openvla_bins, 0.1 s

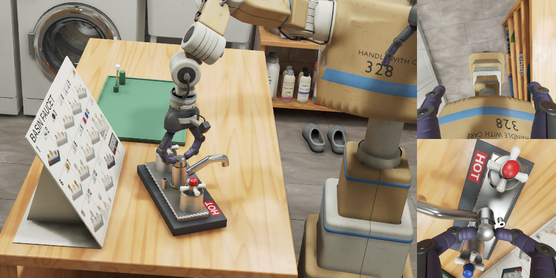R -68 53 1631, -7 87 48, -76 26 -59, 23, tips 0 -22 130, 0 18 131. L 481 -170 1588, -7 87 49, -99 -13 8, 126, tips 0 75 146, 0 -74 147. Base. Camera 1810, 8 -87 -48

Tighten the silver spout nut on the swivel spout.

128 128 128 128 128 128 17 128 128 128 128 128 128 128 128 128 128 128 128 255 128 128 128 128 128 128 128 128 128
